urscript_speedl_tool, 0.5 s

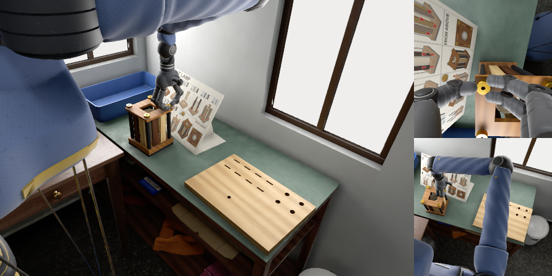R -141 649 1188, 0 100 0, -69 0 -72, 14, tips 0 -21 159, 15 15 160, -15 15 160. Camera 1611, 3 56 83, 100 -5 0

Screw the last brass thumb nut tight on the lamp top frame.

speedl(in_tool([-0.001, -0.001, 0.000, 0.00, -0.01, 1.90]), a=5)
rq_move(255)
set_thumb([0.000, 0.000, 0.000])
set_index([0.000, 0.000, 0.000])
set_middle([0.000, 0.000, 0.000])
